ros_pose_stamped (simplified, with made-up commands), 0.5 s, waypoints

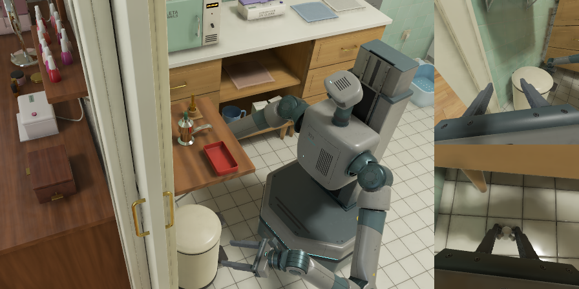R 553 -654 15, -8 -33 -94, -97 25 0, 46. L 665 135 532, 51 -75 -42, -82 -57 5, 76. Camera 1185 729 1858, -42 -58 -70, -83 55 5
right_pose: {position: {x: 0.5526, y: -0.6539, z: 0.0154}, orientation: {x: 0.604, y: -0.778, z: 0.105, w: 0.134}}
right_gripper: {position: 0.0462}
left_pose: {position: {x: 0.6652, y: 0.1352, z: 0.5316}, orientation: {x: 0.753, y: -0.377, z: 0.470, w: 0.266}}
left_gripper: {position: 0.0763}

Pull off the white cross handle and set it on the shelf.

right_pose: {position: {x: 0.5543, y: -0.6387, z: 0.0465}, orientation: {x: 0.604, y: -0.778, z: 0.107, w: 0.137}}
right_gripper: {position: 0.0363}
left_pose: {position: {x: 0.6655, y: 0.1348, z: 0.5315}, orientation: {x: 0.753, y: -0.377, z: 0.470, w: 0.266}}
